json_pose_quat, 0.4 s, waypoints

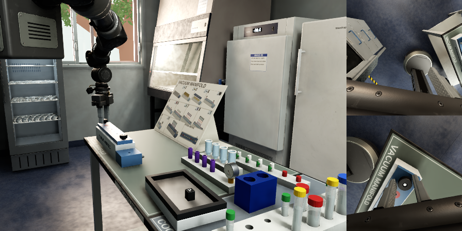R 590 -7 93, 0 0 -100, 100 -3 0, 35. L 503 385 452, 0 0 -100, 0 -100 0, 110. Base. Camera -502 -669 362, 94 28 -20, 29 -96 0
{"right": {"position": [0.590, -0.007, 0.093], "rotation": [0.002, 0.718, 0.696, -0.001], "gripper": 0.035}, "left": {"position": [0.503, 0.385, 0.452], "rotation": [0.000, 1.000, 0.000, 0.000], "gripper": 0.110}, "base": [0.000, 0.000, 0.000]}

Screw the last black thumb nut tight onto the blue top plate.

{"right": {"position": [0.591, -0.008, 0.094], "rotation": [0.001, 0.397, 0.918, 0.000], "gripper": 0.019}, "left": {"position": [0.503, 0.384, 0.452]}}
